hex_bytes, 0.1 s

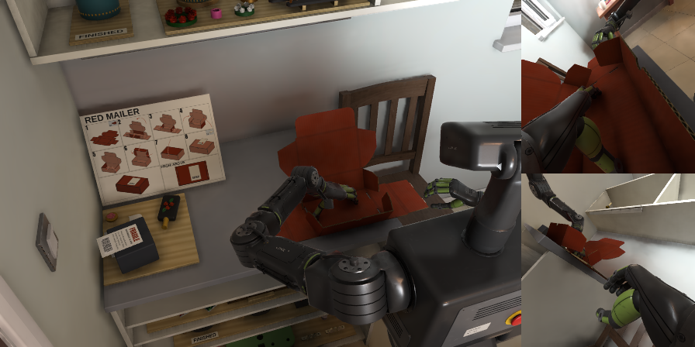R 539 1044 1021, -77 58 28, -54 -82 19, 38, tips 15 20 124, 21 73 125, 4 74 126, -13 74 122, -27 76 109. L 198 1017 946, 1 100 3, -90 2 -44, 96, tips 15 37 105, 22 -130 107, 3 -131 108, -13 -131 104, -31 -125 83. Base. Camera 1794, -2 66 75, 100 3 0

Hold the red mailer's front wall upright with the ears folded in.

85283A8757FF8317E59A6800800800800800800800800800800800800800800800800800800800800800000800800800800800800810806800800800800800800800800800800
